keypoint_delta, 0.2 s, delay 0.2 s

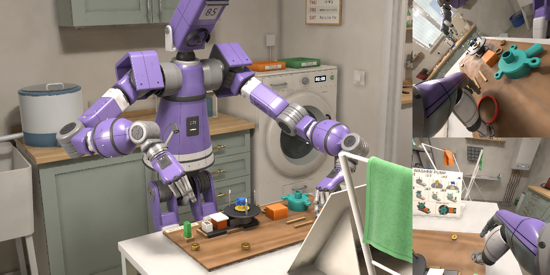R -58 500 1345, 45 89 12, 26 0 -97, 23, tips 15 21 125, 15 74 125, 6 43 74, -10 40 66. L 372 628 1510, 7 98 -16, 91 1 41, 53, tips 14 -1 124, 15 -93 126, 6 -44 74, -10 -40 66. Base. Camera 665, -1 24 97, 100 3 0

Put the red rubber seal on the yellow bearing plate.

R500500500t499500499i500500500m500500499r500500500 L499510499505500503496500499t500500500i500500500m500500500r500500500
